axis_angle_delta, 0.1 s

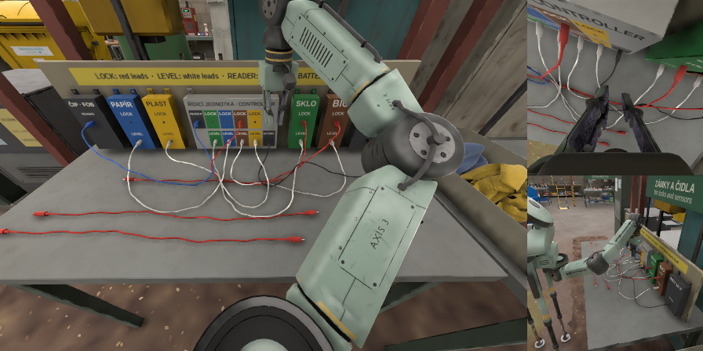R 738 -32 184, 7 2 -100, 30 -95 0, 21. Base. Head 0 42. Camera 240 0 409, 74 0 -67, 0 -100 0

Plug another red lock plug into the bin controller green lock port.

position: -0.8 5.5 0.0; rotation: 0.06 -0.01 1.00 8.1
base: 0.0 0.0 0.0
